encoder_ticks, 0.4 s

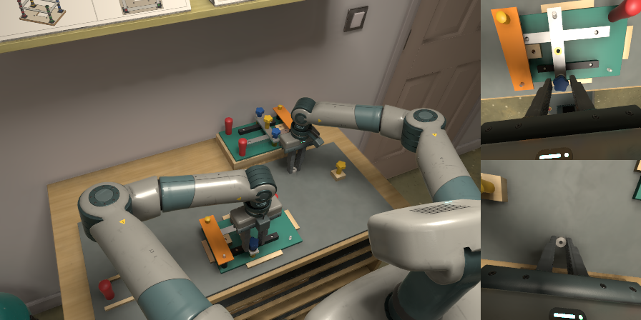R joints 86 34 -99 76 -91 78 -138, 710 -257 25, -1 0 -100, 0 100 0, 22. L joints 89 21 -96 121 -94 85 103, 457 30 87, 0 0 -100, 5 -100 0, 40. Torso joints 674. Base. Camera -33 321 1014, 62 -30 -72, -41 -91 3
3025,2438,919,2915,1018,2936,484,22,3064,2292,951,3430,978,3010,3224,40,674,0,0,2048

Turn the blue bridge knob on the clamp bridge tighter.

3024,2437,919,2914,1017,2935,483,16,3058,2292,958,3432,973,3019,3397,26,675,0,0,2048
